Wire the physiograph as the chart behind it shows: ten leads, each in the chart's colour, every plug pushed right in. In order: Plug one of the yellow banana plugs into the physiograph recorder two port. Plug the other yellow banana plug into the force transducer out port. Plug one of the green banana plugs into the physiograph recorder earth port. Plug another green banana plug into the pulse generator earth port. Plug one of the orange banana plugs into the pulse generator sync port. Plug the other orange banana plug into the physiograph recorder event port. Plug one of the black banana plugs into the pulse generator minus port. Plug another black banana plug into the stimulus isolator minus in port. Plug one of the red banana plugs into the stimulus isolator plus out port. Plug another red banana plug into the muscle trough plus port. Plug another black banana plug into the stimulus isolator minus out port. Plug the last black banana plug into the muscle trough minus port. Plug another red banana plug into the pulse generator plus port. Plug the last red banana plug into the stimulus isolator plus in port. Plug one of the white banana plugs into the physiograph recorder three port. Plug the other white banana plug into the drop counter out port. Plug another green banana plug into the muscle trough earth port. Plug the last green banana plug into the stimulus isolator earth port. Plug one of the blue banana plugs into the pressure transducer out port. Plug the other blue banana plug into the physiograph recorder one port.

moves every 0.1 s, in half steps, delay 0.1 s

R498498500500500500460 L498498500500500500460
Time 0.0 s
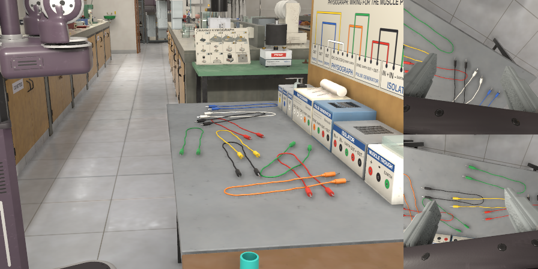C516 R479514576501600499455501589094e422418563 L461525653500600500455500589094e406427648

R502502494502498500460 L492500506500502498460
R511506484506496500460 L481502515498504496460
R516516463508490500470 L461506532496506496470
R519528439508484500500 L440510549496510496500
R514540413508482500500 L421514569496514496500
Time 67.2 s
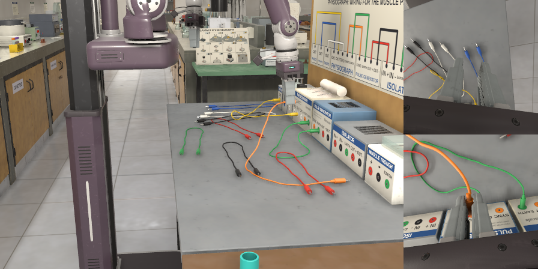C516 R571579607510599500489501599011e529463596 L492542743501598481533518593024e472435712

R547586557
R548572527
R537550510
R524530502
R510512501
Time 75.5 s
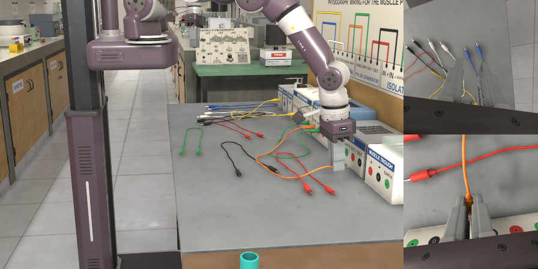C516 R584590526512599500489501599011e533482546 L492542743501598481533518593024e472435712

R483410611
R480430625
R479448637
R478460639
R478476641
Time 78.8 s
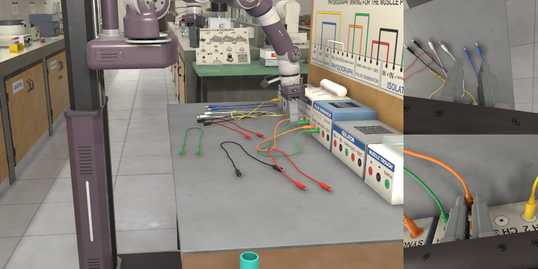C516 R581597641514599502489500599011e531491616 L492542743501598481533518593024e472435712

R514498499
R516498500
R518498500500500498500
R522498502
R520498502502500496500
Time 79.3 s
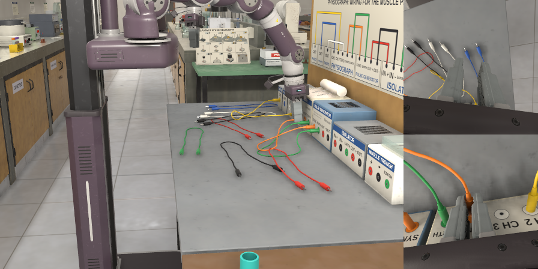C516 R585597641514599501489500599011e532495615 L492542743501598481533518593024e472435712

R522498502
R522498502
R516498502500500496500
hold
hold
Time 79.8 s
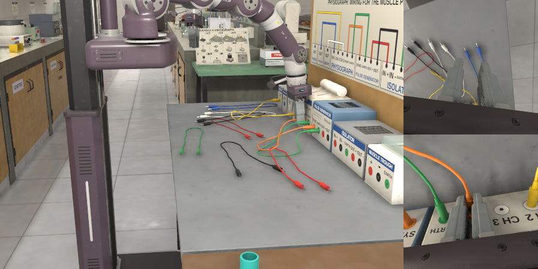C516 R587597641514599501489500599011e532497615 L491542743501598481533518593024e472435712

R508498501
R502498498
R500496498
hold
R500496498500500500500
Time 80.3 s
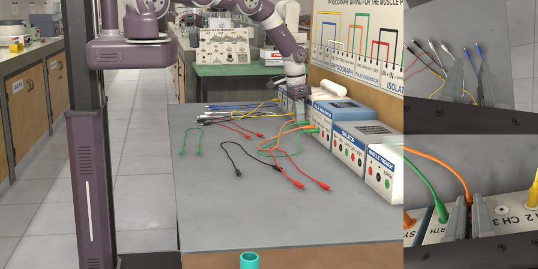C516 R587597641515599502489500599011e532495615 L492542743501598481533518593024e472435712

hold
hold
R500496500500500498513
hold
hold
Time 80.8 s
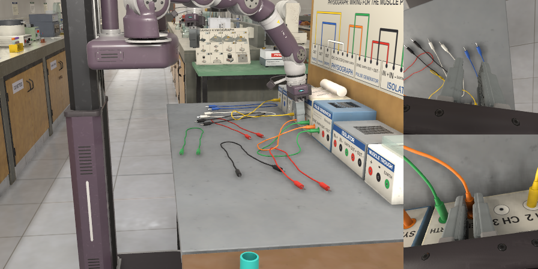C516 R587597641515599502489500599024e532495615 L492542743501598481533518593024e472435712

hold
hold
R496492498
R494482497
R488466499500500502500
R478452500500498502500
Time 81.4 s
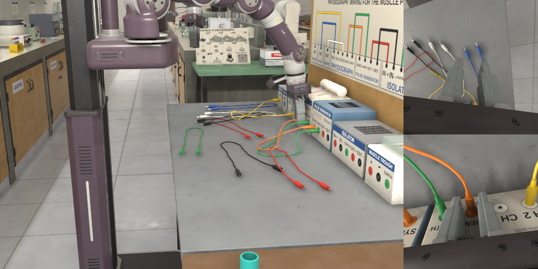C516 R586595641515599502489500599024e531490615 L492542743501598481533518593024e472435712

R459454508500488502500
R442462516500472502500
R431472523500444502500
R429482525500422502500
R429490527500410502500
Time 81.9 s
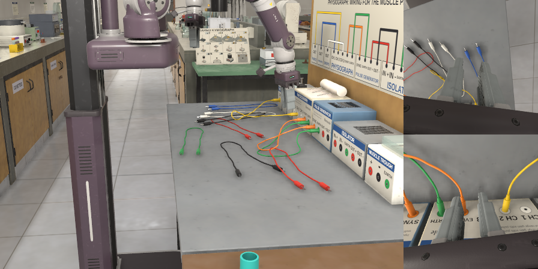C516 R573585646514599506461500592024e526475618 L492542743501598481533518593024e472435712

R427494529500408502500
R427494529500408502500
R427494527500408502500
R427496527500408502500
R425498529500406500500
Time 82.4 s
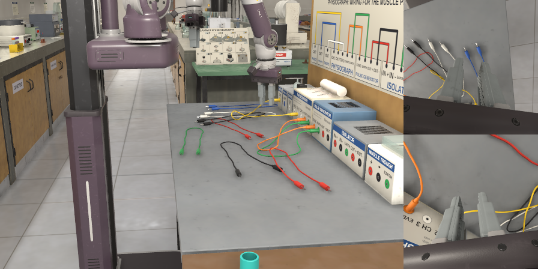C516 R555584653505599512406501533024e519470622 L492542743501598481533518593024e472435712

R425498529500406500500
R425500527500408500500
R427500527500410502500
R425500525498410502500
R427500527500410500500
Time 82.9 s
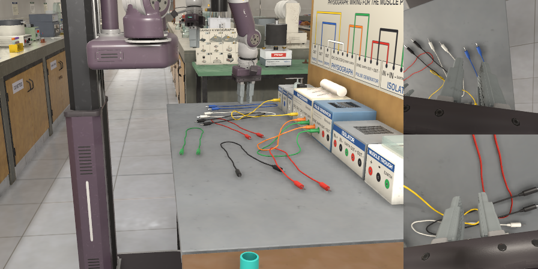C516 R536584661495599510413500451024e511469629 L492542743501598481533518593024e472435712

R427502527500408500500
R427502525500410500500
R427502523500410500500
R427502525500410500500
R427502525500408500500
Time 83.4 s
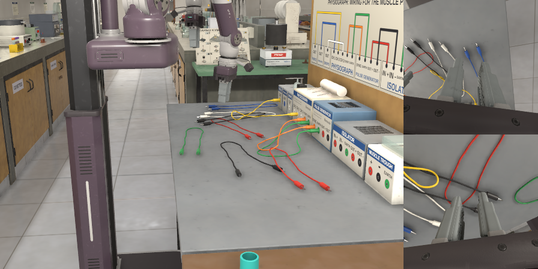C516 R517585669490599502478500402024e500470637 L492542743501598481533518593024e472435712

R433502524502408500500
R440502520502414500500
R454500514502434500500
R473500507500458500500
R488498503500480500500
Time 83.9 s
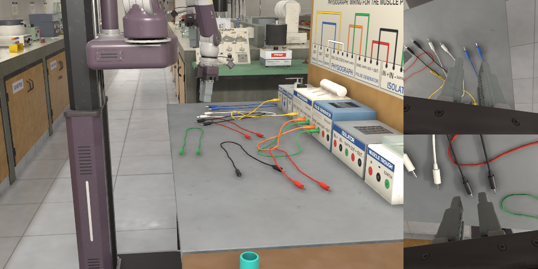C516 R502586675492600495549500413024e491471642 L492542743501598481533518593024e472435711

hold
hold
hold
R498518498500498502500
R496540498
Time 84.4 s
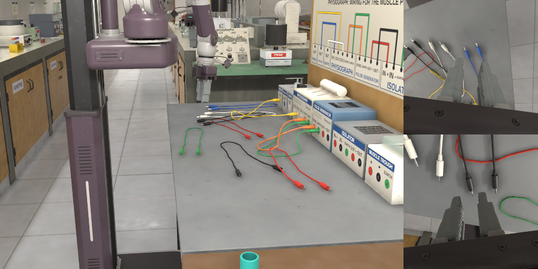C516 R501587675491599494554500416024e490472643 L492542743501598481533518593024e472435711

R496560498500498500500
R498566498502496498500
R498562498
R498552498
R498534498
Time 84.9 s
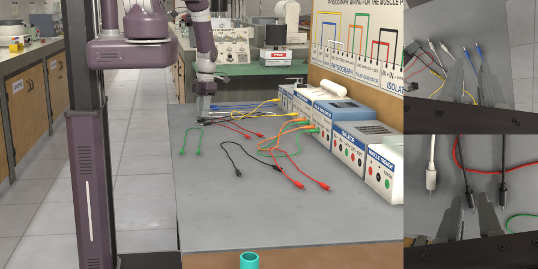C516 R501603675492599494556500417024e491486646 L492542743501598481533518593024e472435711

R498520498
hold
R500502498500500500476
hold
hold
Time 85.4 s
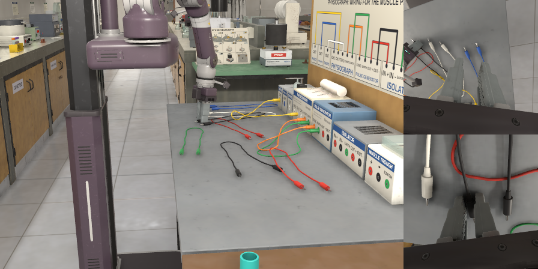C516 R501606675492599494556500417011e491489646 L492542743501598481533518593024e472435711

hold
R498498498
R498486498
R498468498
R498436498
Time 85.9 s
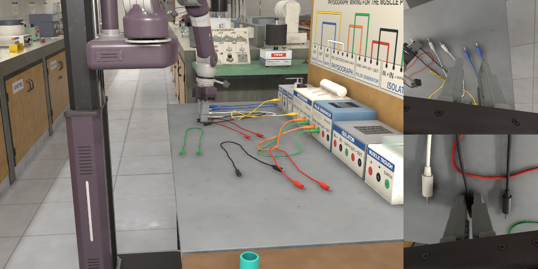C516 R501603675492600494556500417011e491486646 L492542743501598481533518593024e472435711

R498406498500502500500
R498380498500512502500
R498366498498526502500
R498362498498550502500
R500356500498572502500
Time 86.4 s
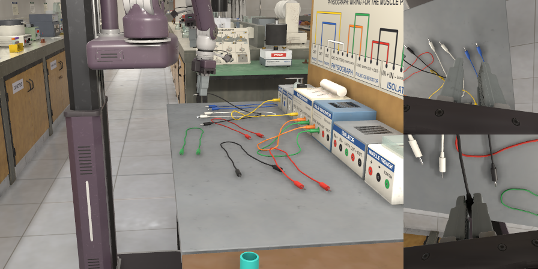C516 R501572675491600497538501407011e489460638 L492542743501598481533518593024e472435712

R500358496498582502500
R505362488498586502500
R528392459498584502500
R555426427498584502500
R576470405498586502500
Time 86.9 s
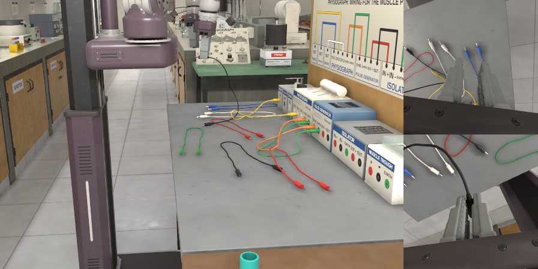C516 R509541665491599506456502410011e487437620 L492542743501598481533518593024e472435712

R583506396496586502500
R585528394496584500500
R583538394498584500500
R581544393498584498500
R583548392498586498500
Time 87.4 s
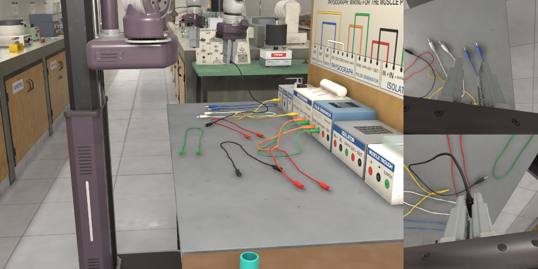C516 R528549640495599511409500459011e499437607 L492542743501598481533518593024e472435712

R583550394496586498500
R581552395496586498500
R581556395498586498500
R578556397498584498500
R578558397498586500500
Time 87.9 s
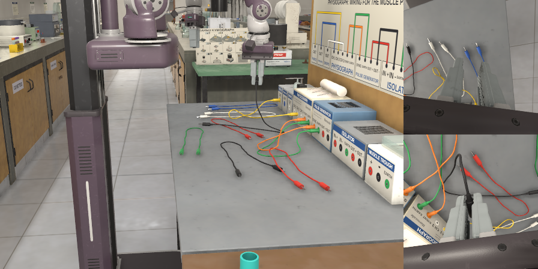C516 R549563613503599511406499534011e515446595 L492542743501598481533518593024e472435712

R578560399498586498500
R580564401498586498500
R579568407498584498500
R582576418498584498500
R585582432498582498500
